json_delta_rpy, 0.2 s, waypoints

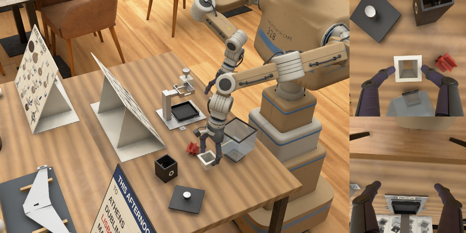R 330 -122 31, 37 1 -93, -1 100 0, 120, tips 0 -69 146, 0 68 146. L 562 226 75, 18 1 -98, 4 -100 0, 55, tips 0 37 146, 0 -35 147. Base. Camera 1161 1189 1171, -34 -70 -63, -90 44 -1

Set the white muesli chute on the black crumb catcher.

{"right": {"position": {"x": -0.1, "y": 0.2, "z": 0.0}, "thumb": {"thumb_x": 0.0, "thumb_y": 0.1, "thumb_z": 0.0}, "index": {"index_x": 0.0, "index_y": 0.1, "index_z": -0.1}}, "left": {"position": {"x": -0.5, "y": -0.3, "z": 68.7}, "rotation": {"roll": -0.2, "pitch": 0.5, "yaw": 0.0}, "grip": 0.32, "thumb": {"thumb_x": 0.0, "thumb_y": -8.0, "thumb_z": -0.9}, "index": {"index_x": 0.0, "index_y": 10.9, "index_z": -2.0}}, "base": {"forward": 0.0, "left": 0.1, "turn_left": 0.0}}
